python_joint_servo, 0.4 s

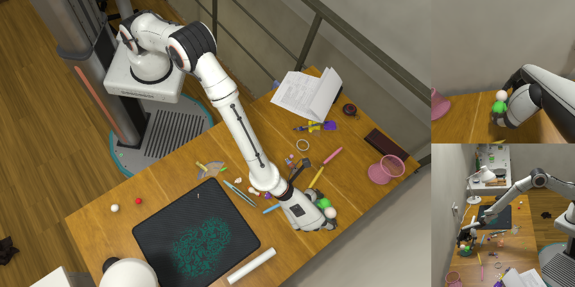R joints 41 53 81 -61 -24 118, 776 -435 799, 63 34 -69, 47 -88 0, 45, tips 21 20 177, 21 112 178, 9 62 103, -14 58 91, -30 55 82. Torso joints 456. Camera 437 -703 1759, -7 42 -91, 99 17 0
arm.servo_j([0.712, 0.932, 1.411, -1.056, -0.413, 2.057])
arm.gripper.move(0.045)
arm.move_thumb(0.021, 0.020, 0.177)
arm.move_index(0.021, 0.112, 0.178)
arm.move_middle(0.009, 0.062, 0.103)
arm.move_ring(-0.014, 0.058, 0.091)
arm.move_little(-0.030, 0.055, 0.082)
torso.move(0.456)

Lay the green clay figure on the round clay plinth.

arm.servo_j([0.716, 0.947, 1.405, -1.045, -0.423, 2.045])
arm.gripper.move(0.043)
arm.move_thumb(0.021, 0.021, 0.177)
arm.move_index(0.021, 0.111, 0.178)
arm.move_little(-0.030, 0.055, 0.083)
